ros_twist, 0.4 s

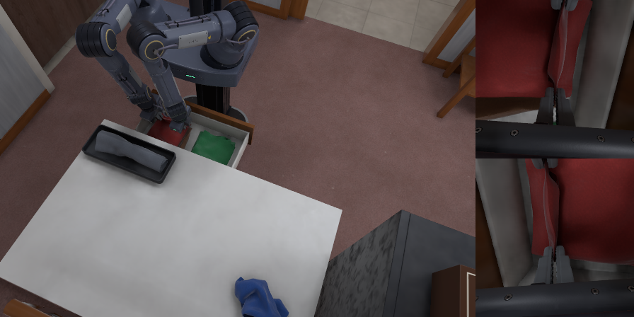R 259 -73 698, -26 7 -96, 96 -1 -26, 4. L 261 44 698, -26 -7 -96, -97 1 26, 4. Base. Camera 961 503 1940, -45 -13 -88, -36 93 5

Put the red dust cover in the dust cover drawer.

right_twist: {linear: {x: -0.006, y: -0.001, z: -0.002}, angular: {x: 0.00, y: 0.06, z: 0.00}}
right_gripper: {position: 0.019}
left_twist: {linear: {x: -0.005, y: -0.001, z: -0.002}, angular: {x: 0.00, y: 0.09, z: 0.00}}
left_gripper: {position: 0.016}
cmd_vel: {linear: {x: 0.000, y: 0.000}, angular: {z: 0.000}}
